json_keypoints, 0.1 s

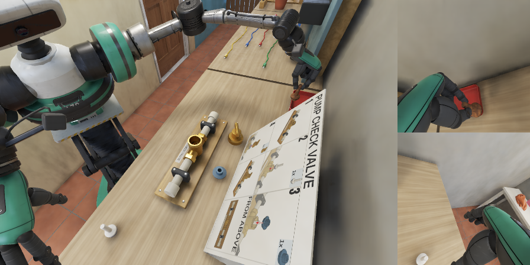R 547 -90 1047, 0 0 -100, 96 -30 0, 96, tips 15 -12 123, 21 106 124, 4 106 125, -13 107 122, -28 104 102. L 529 681 994, -1 0 -100, -67 -75 0, 0, tips 15 -37 124, 16 -59 125, 6 -45 63, -10 -42 56, -22 -41 51. Base. Camera 770 90 1396, -55 35 -76, 58 81 -5
{"right": {"points": [546.6, -89.9, 1167.3, 491.3, -73.0, 1047.2, 602.1, -107.4, 1047.4], "thumb": [15.0, -12.0, 123.1], "index": [21.1, 105.6, 124.2], "middle": [4.0, 106.3, 125.3], "ring": [-12.5, 106.7, 121.6], "little": [-28.1, 104.4, 102.2]}, "left": {"points": [529.8, 681.5, 1114.5, 522.5, 673.8, 994.5, 535.8, 688.8, 994.4], "thumb": [14.9, -36.9, 124.1], "index": [15.7, -58.8, 125.4], "middle": [6.4, -44.9, 63.0], "ring": [-10.1, -42.2, 55.9], "little": [-21.8, -41.4, 50.9]}, "base": [0.0, 0.0, 0.000]}

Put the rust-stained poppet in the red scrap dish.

{"right": {"points": [547.0, -90.0, 1166.5, 491.6, -73.2, 1046.5, 602.4, -107.5, 1046.5]}, "left": {"points": [539.6, 721.1, 1085.0, 532.8, 715.4, 964.9, 546.4, 730.7, 965.1], "thumb": [15.3, -46.3, 121.6], "index": [16.9, -50.5, 122.3], "middle": [6.3, -44.9, 62.8], "ring": [-10.2, -42.4, 55.8], "little": [-21.4, -41.5, 50.7]}}
